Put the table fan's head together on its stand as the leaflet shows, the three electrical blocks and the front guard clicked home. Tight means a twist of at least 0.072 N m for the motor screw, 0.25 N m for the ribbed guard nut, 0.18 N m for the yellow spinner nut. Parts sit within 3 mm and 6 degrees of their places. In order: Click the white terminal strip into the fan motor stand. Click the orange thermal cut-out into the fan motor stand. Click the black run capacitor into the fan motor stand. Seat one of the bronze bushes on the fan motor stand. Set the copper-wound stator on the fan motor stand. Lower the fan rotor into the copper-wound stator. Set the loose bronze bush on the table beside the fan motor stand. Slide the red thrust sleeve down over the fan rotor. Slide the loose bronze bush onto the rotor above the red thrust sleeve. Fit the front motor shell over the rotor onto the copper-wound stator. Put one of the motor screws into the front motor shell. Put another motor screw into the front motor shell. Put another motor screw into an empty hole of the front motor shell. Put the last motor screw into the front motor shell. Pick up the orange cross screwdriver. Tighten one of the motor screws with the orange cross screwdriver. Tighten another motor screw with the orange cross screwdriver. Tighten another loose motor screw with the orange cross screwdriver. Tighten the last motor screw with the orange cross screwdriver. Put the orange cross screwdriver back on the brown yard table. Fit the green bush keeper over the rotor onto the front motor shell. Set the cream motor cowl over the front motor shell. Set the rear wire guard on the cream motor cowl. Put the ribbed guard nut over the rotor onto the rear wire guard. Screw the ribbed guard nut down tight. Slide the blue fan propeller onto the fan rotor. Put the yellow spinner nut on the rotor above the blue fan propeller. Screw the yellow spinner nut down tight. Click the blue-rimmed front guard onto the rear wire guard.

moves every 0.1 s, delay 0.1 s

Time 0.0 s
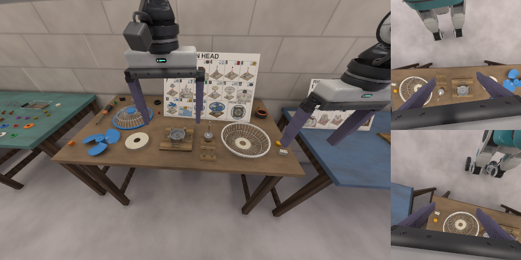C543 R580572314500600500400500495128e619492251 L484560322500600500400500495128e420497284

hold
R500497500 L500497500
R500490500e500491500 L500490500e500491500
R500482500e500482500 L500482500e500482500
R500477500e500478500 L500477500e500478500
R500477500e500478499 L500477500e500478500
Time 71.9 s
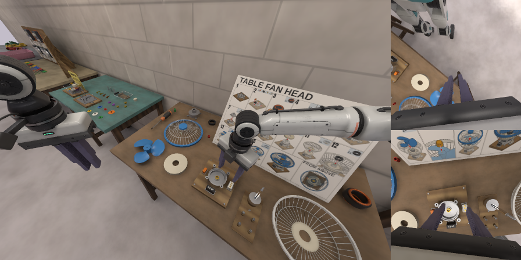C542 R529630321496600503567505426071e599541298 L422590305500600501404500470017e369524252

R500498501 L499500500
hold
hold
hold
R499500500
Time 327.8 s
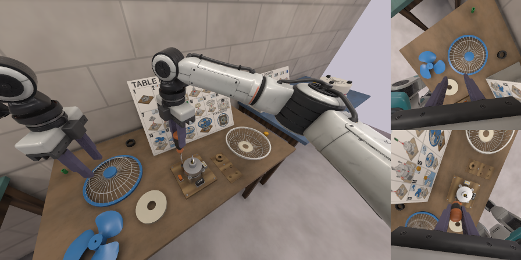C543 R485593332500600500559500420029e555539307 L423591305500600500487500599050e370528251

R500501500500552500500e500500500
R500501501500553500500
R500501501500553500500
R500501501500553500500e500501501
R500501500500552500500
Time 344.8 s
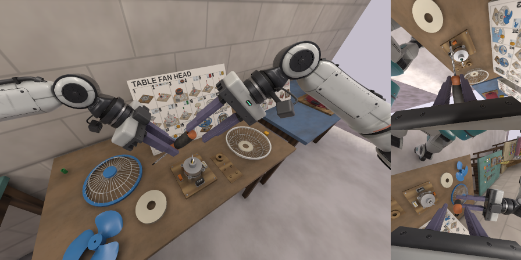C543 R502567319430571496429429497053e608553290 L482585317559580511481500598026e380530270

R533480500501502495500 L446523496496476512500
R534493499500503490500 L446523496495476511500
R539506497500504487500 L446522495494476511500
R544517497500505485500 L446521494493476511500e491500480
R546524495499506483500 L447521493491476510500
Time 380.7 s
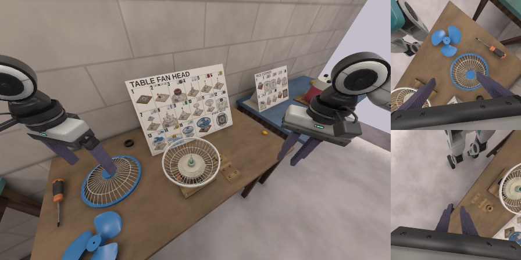C543 R572591312500600500413500550026e630543266 L423591305500600500402500522128e371525252

B500500461
R501500500 B500500453
B500500446
B500500439
R501500499 L501500500 B500500434
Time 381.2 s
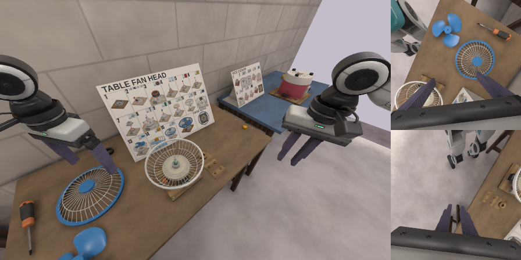C543 R573591312500600500413500550026e629543267 L423591305500600499402500522128e371524251

B500500429
B500500425
B500500422
B500500420
B500500419
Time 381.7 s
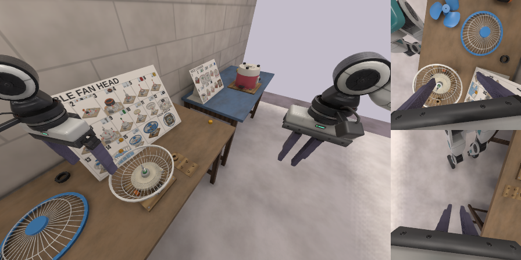C543 R573591312500600500413500550026e630543267 L423591305500600499402500522128e371524251

B500500419
B500500420
B500500422
B500500425
B500500429
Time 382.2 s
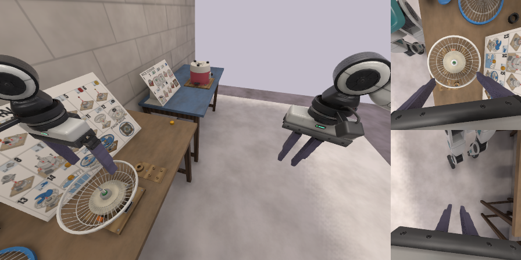C543 R573591312500600500413500550026e630543267 L423591305500600499402500522128e371524251

B500500434
B500500440
B500500447
R499500500 B500500454
L499500500 B500500462
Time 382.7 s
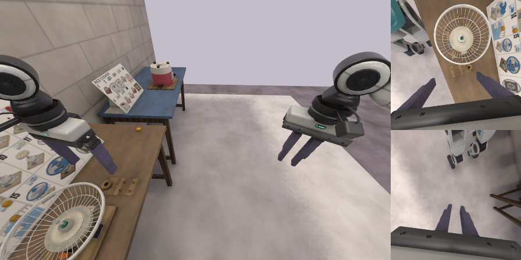C543 R573591312500600500413500550026e630543265 L423591305500600499402500522128e371524253

B500500471
B500500479
R499500501 B500500488
L499500499 B502500496
B510500500
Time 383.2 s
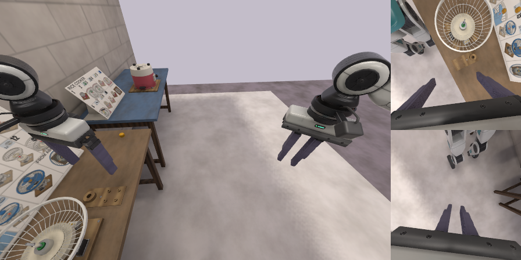C543 R572591312500600500413500550026e629543267 L423591305500600499402500522128e371525251

B523500501
B537500500
B548500500
B556500500
B560500500
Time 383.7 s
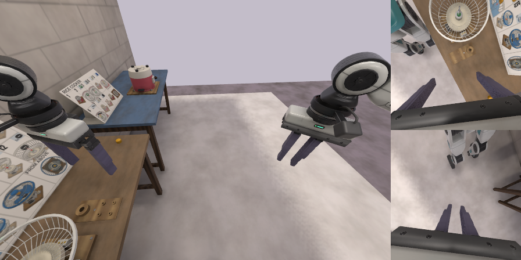C543 R572591312500600500413500550026e629543268 L422591305500600500402500522128e370525251

B561500500
B559500500
B554500500
B546500500
B535500500
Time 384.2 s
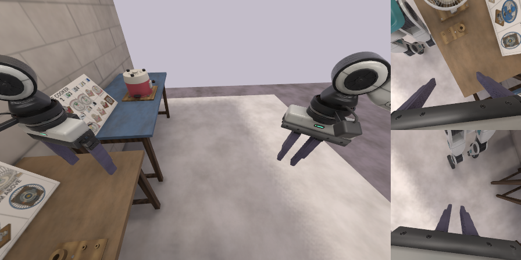C543 R572591312500600500413500550026e629543267 L422591305500600499402500522128e370525250

B521500500
B508500501
B500500506
B499500516
B500500527
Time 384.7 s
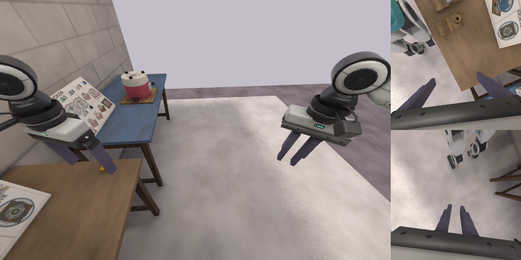C543 R572591312500600500413500550026e629543267 L422591305500600499402500522128e370525251

R499500502 B500500538
L499500500 B500500548
B501500557
R499500500 B501500564
R499500501500499500500 B500500569
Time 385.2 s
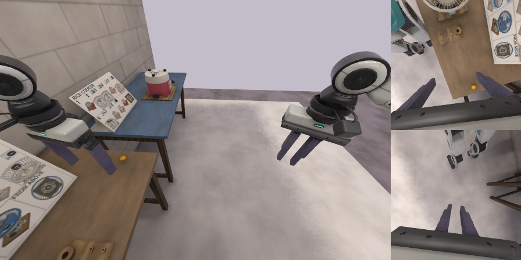C543 R572591313500600500413500550026e629543268 L422591305500600500402500522128e370525251

R499500500 L500500499500499500500 B500500574
B500500577
L499500500 B500500578
B500500577
B500500575
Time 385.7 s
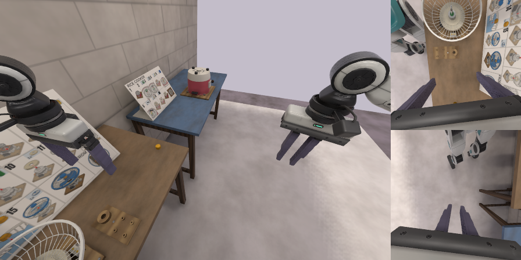C543 R572591313500600500413500549026e629543268 L422591304500600500402500521128e370525250

B500500571
B500500565
B500500558
L501500500 B500500550
B500500541
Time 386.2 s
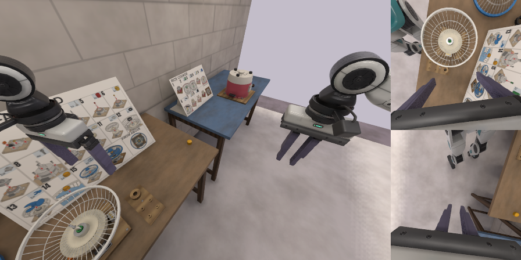C543 R572591313500600500413500549026e629543268 L422591304500600500402500521128e370525250

R501500500 B500500530
R501500499 B500500519
R501500499 L501500501500501500500 B500500508
R501500499500501500500
R501500500
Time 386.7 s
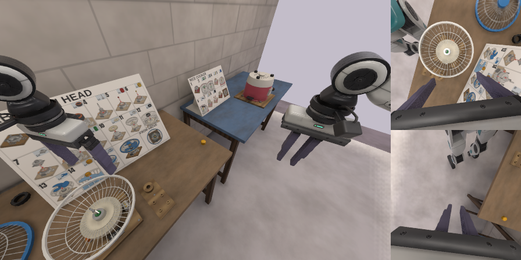C543 R572591312500600500413500549026e629543268 L422591305500600500402500522128e370525251

hold
hold
L487506495500501500460
L473512490500501500460
L462516485500501500460
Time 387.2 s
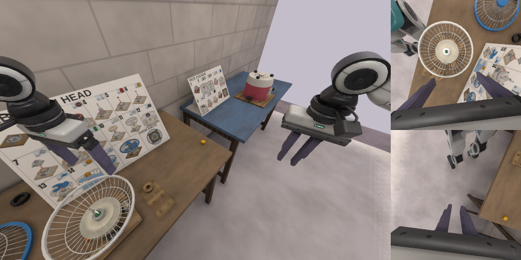C543 R572591312500600500413500550026e629543267 L420592304500600500403500523128e369526249

L456518483500502500500
L454518482500503500460
L453516483500503501472
L452514483500502501500
L451513484500502501500
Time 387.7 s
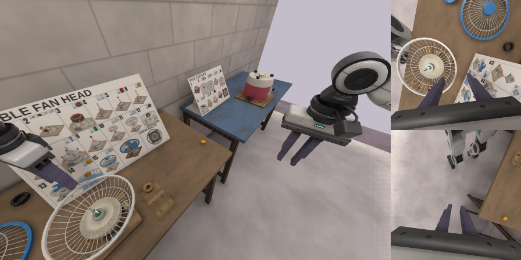C543 R572591312500600500413500550026e629543268 L397601295501600500404501527068e364538227

L451512486500502501500
L450511489500502501500e503513478
L449510493500502501500
L449511496500502500500
L449514500499502501500
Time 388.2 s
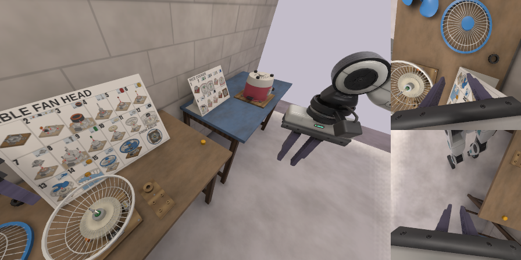C543 R572591312500600500413500550026e629543268 L370607288501600500405500530068e365545213

L450515505500503501500
L452518510
L454521513500502501500
L456523517500503501500
L458525518
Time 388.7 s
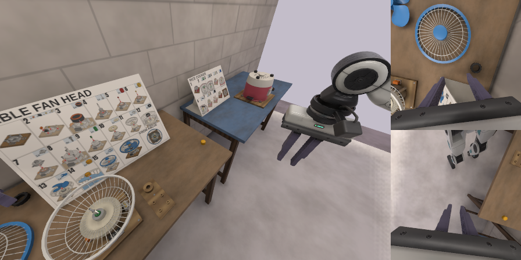C543 R572591312500600500413500550026e629543268 L341618291501600499406501535068e364541223

L461528518501502501500
L467531517501502502500
L480530513501502502500
L492525507
L498514503
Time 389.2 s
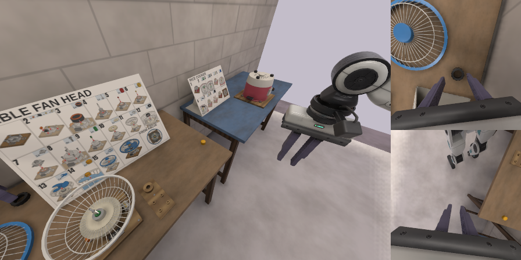C543 R572591312500600500413500550026e629543267 L324633297500600499408501538068e366541241

hold
hold
hold
hold
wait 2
L500511501
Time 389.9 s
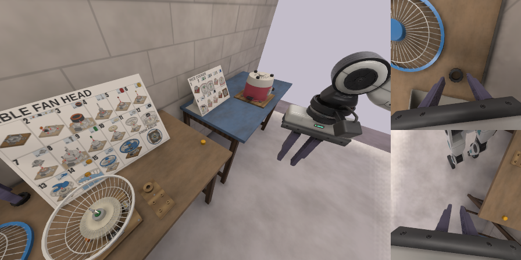C543 R572591312500600500413500550026e629543268 L324635298500600500408500538068e366541241

L500521501
L499521501
L499515500
L500508500
hold
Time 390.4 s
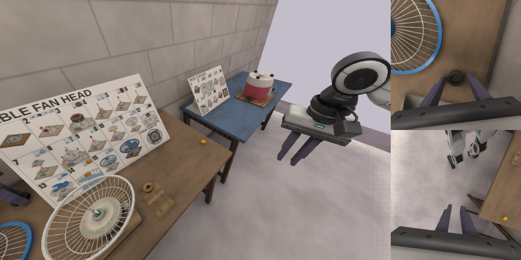C543 R572591312500600500413500550026e629543268 L324643298500600500408500538068e367545245

hold
L500500500500500500460
L500500500500500500460
L500500500500500500460
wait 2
L500500500500500500460
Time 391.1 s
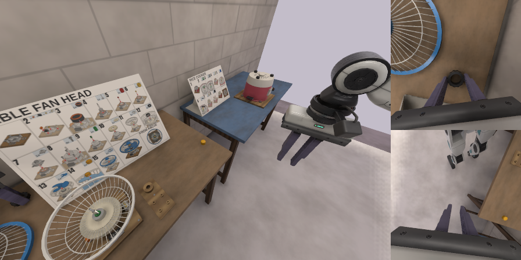C543 R572591312500600500413500550026e629543268 L324644298500600500408500538051e367545246

L500500500500500500490
L500500500500500500490
L500500500500500500490
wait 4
L504485497
L509470492
L518464483500500499500
L528466476
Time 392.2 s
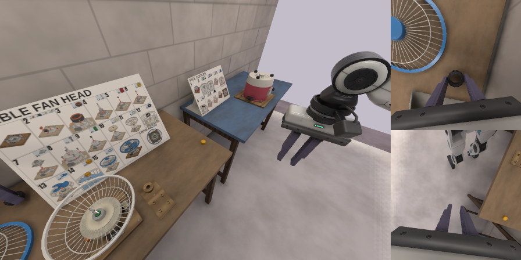C543 R572591312500600500413500550026e629543268 L327636296499600500408499538050e365542239

L536469476
L542471480
L546474487
L549476493
L551478499
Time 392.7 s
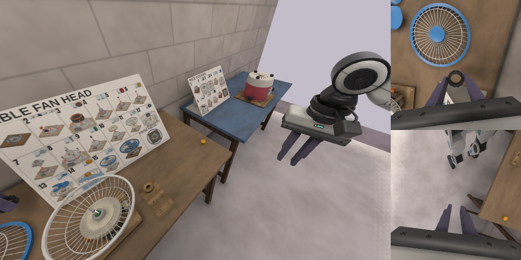C543 R572591312500600500413500550026e629543268 L348619286499600501408499538050e364543214

L552480503
L552482508
L550483510
L541486510
L528490508
